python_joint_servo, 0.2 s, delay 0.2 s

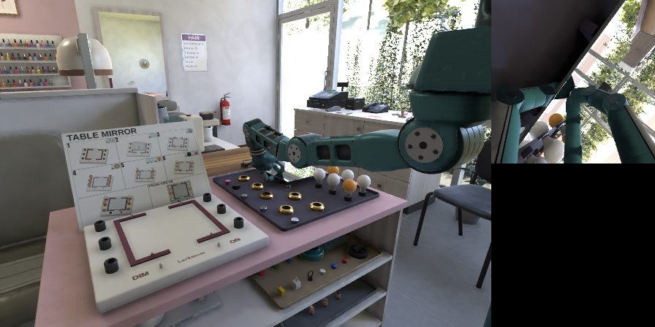R joints 1 69 34 -12 -100 78, 695 -144 42, 12 -78 -61, 9 -60 79, 6, tips 0 -22 150, 5 3 150, -5 3 150. Torso joints 531. Base. Camera -143 560 427, 80 -52 -30, -55 -84 -2
arm.servo_j([0.010, 1.200, 0.593, -0.217, -1.750, 1.365])
arm.gripper.move(0.006)
arm.move_thumb(0.000, -0.022, 0.150)
arm.move_index(0.005, 0.003, 0.150)
arm.move_middle(-0.005, 0.003, 0.150)
torso.move(0.531)
base.move(0.000, 0.000, 0.000)

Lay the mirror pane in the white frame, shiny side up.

arm.servo_j([-0.045, 1.132, 0.724, -0.394, -1.770, 1.369])
arm.gripper.move(0.030)
arm.move_thumb(0.000, 0.006, 0.135)
arm.move_index(-0.028, -0.016, 0.118)
arm.move_middle(0.028, -0.016, 0.118)
